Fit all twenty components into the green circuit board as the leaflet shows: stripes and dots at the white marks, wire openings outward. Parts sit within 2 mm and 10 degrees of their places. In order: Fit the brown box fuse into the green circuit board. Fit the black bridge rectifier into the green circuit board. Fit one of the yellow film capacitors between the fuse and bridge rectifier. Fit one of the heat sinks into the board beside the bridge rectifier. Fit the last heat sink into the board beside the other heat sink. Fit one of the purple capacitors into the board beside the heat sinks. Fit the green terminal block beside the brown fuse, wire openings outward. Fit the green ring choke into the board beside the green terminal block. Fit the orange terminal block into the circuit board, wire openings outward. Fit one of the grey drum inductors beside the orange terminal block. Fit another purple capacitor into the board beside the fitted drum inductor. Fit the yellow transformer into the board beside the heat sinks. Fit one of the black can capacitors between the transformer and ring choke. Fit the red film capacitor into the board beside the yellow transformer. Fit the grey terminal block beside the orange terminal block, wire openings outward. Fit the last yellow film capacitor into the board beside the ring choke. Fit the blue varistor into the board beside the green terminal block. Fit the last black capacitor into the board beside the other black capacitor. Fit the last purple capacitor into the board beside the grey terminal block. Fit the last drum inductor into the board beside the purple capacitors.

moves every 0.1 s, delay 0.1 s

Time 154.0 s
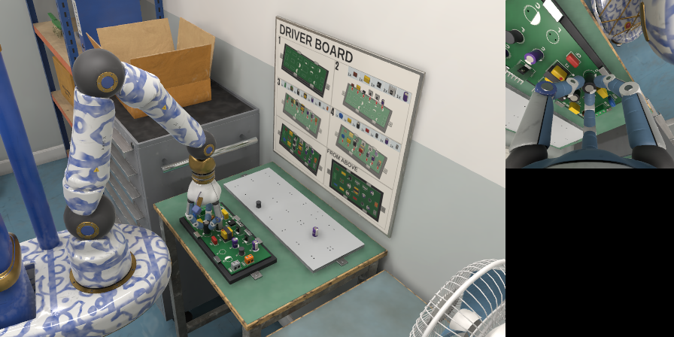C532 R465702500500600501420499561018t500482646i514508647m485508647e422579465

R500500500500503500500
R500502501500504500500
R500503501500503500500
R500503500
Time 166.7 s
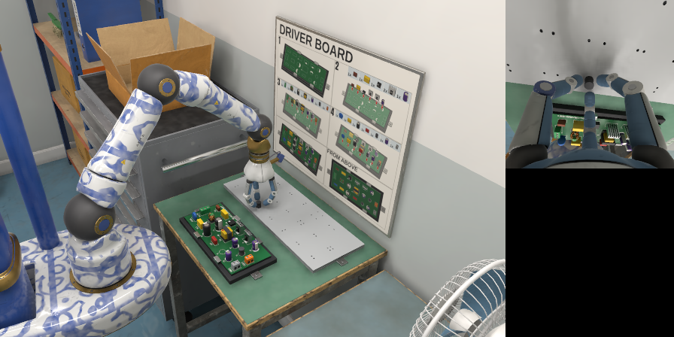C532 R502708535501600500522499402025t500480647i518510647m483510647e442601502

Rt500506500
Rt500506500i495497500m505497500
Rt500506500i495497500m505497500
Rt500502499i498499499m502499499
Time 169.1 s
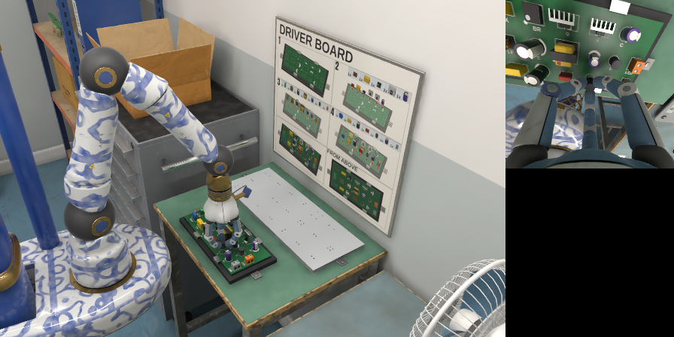C532 R477704483501600499522499402012t500487647i512507647m488507647e423580471

R500502500
hold
hold
R500501500
R499501500
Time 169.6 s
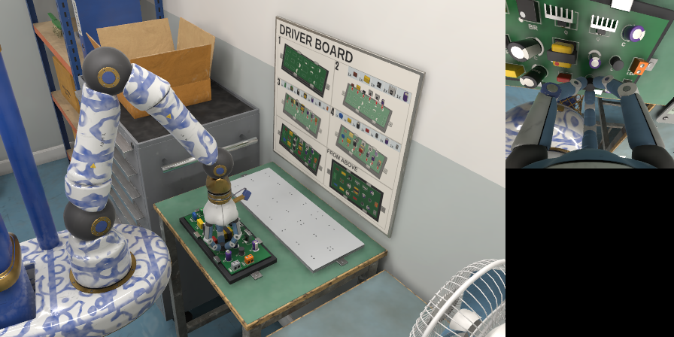C532 R476705482501600499522499402012t500487647i512507647m488507647e424581472

R499502500
R500503500
R500504500
R500504500
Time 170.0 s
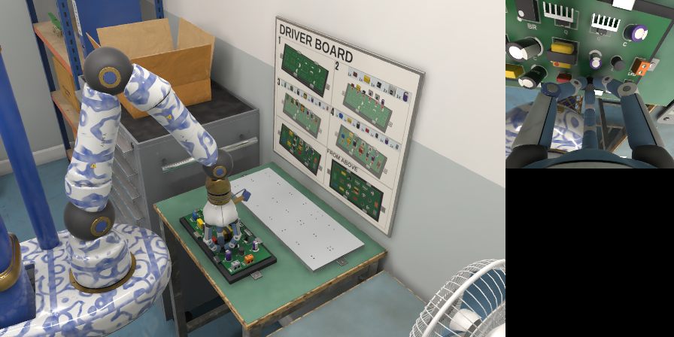C532 R476706482500600499522499402012t500487647i512507647m488507647e425581473

hold
hold
R500500500
hold
Rt500503499i496499498m503497498
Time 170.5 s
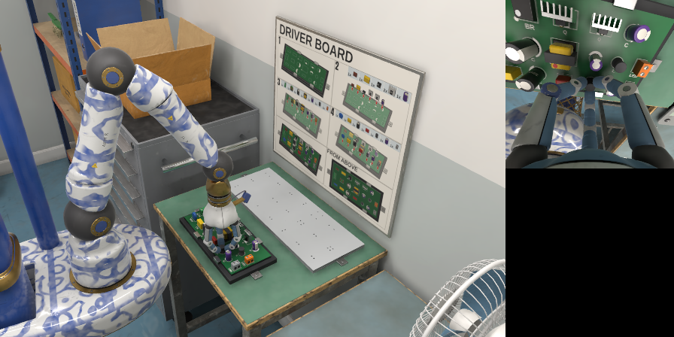C532 R476707482501600499522499402012t500487647i512507647m488507647e426581473

Rt500501499i499499499m501499499
Rt500499500i501500500m499500500
Rt500499500i501500500m499501500
Rt500498500i502501500m499501500
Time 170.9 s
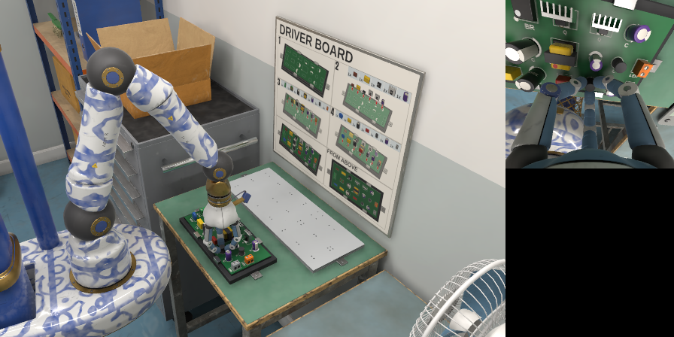C532 R476707482501600499522499402014t500486647i513507647m487508647e426581473

Rt500497500i502501500m498501500
Rt500496500i503502500m497502500
Rm498501500
hold
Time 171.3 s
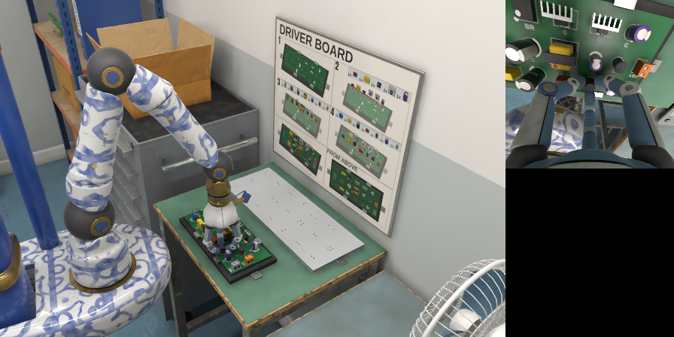C532 R476707482501600499522499402019t500483647i515509647m485509647e426581473

hold
R500498500
R500491500
R500482500t500498500i501501500m498501500
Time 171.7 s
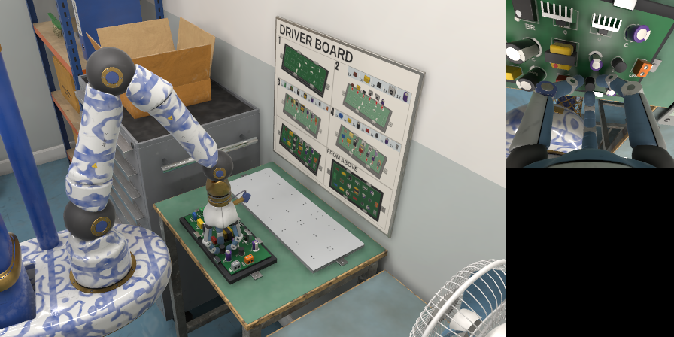C532 R476706483500600499522499402022t500481647i517510647m484509647e425581473

R500470500t500493500i506503500m494504500
R500460500t500488500i511506500m489506500
R500453500
R501451500
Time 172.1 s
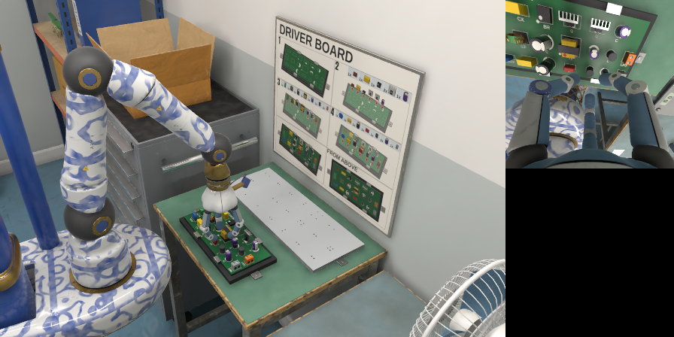C532 R476692482501600499522499402039t500472647i523513647m477513647e417578466

R501456500
R501464500
R500479500
R500493500
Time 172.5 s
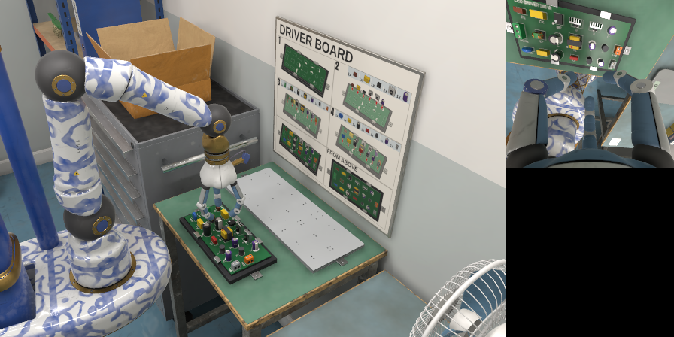C532 R476675482501600500522499402047t500469647i528516647m473516647e408577457

hold
hold
hold
hold
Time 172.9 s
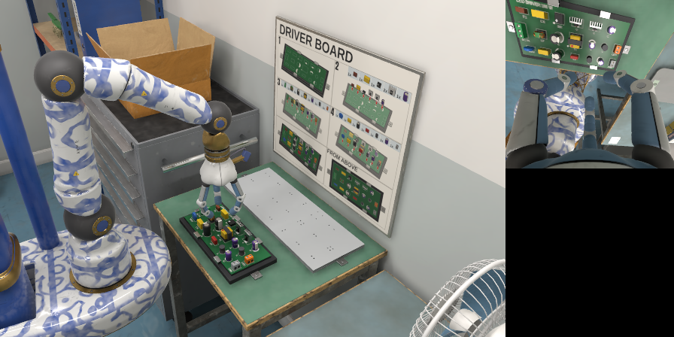C532 R476675482500600499522499402047t500469647i528516647m473516647e408577456

hold
hold
hold
hold
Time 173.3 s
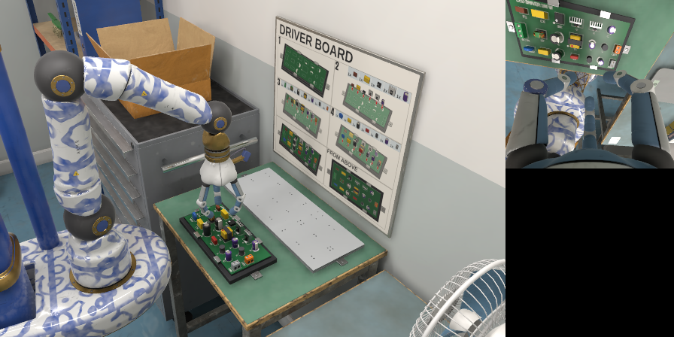C532 R476675482500600499522499402047t500469647i528516647m473516647e408577457

hold
hold
hold
hold
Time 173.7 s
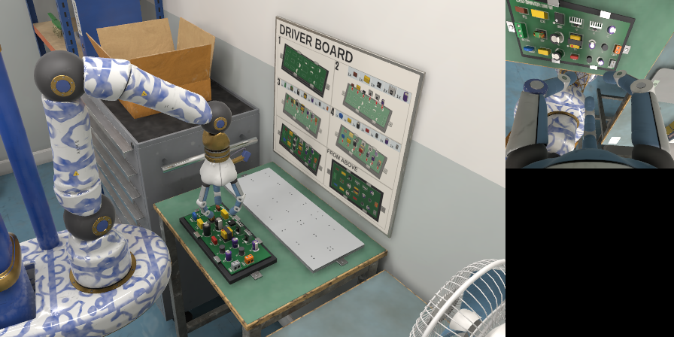C532 R476675482500600499522499402047t500469647i528516647m473516647e408577457

done
